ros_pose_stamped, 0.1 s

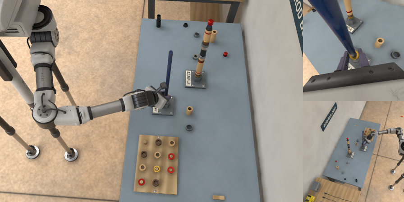R 767 -138 106, 51 53 -68, 73 -69 1, 28. Base. Camera 715 -832 1267, -1 49 -87, 100 2 0
pose: {position: {x: 0.7671, y: -0.1384, z: 0.1061}, orientation: {x: -0.839, y: -0.366, z: -0.371, w: 0.154}}
gripper: {position: 0.0282}
base: {forward: 0.0000, left: 0.0000, turn_left: 0.000}

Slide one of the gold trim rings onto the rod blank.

pose: {position: {x: 0.7671, y: -0.1384, z: 0.0721}, orientation: {x: -0.840, y: -0.365, z: -0.371, w: 0.153}}
gripper: {position: 0.0258}
